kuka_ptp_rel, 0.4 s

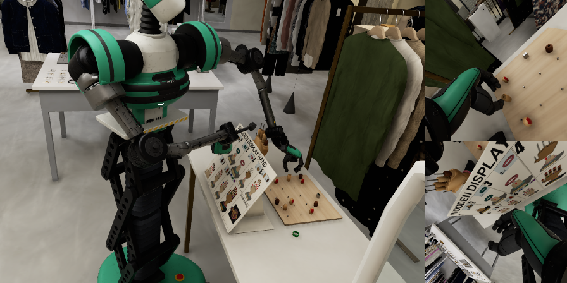R joints 40 -7 -87 80 82 -64 95, 99 292 260, -88 46 -12, 23 18 -96, 28, tips 15 25 124, 21 69 125, 4 68 125, -12 69 122, -28 71 109. L joints 18 79 -75 80 3 -31 125, 303 605 74, 4 5 -100, -65 -76 -6, 28, tips 15 -25 124, 24 -68 125, 7 -68 125, -10 -40 66, -21 -39 60. Torso joints 454. Base. Camera 909 -697 937, -57 67 -48, 72 69 10

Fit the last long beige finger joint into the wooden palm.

R: PTP_REL {A1 0.00, A2 -0.04, A3 0.01, A4 -0.07, A5 0.02, A6 -0.02, A7 -0.03}
R: GRIP(28.3)
L: PTP_REL {A1 -0.26, A2 -1.22, A3 0.01, A4 -1.14, A5 -0.79, A6 -0.01, A7 0.57}
L: GRIP(27.6)
